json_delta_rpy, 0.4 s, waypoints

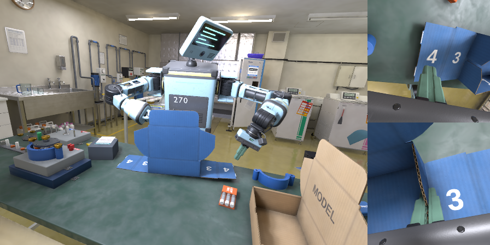R 504 -112 24, 53 5 -85, 1 -100 -6, 3. L 483 287 93, 1 -40 -92, 2 -92 40, 0. Base. Camera 1256 126 449, -96 -12 -27, -14 99 6

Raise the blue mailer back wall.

{"right": {"position": {"x": -0.2, "y": -0.6, "z": -5.2}, "rotation": {"roll": 1.7, "pitch": -0.1, "yaw": 0.0}, "grip": 0.00}, "left": {"position": {"x": -0.8, "y": 31.0, "z": -29.4}, "rotation": {"roll": -1.2, "pitch": 0.2, "yaw": -0.3}}, "base": {"forward": -0.2, "left": 0.1, "turn_left": 0.0}}
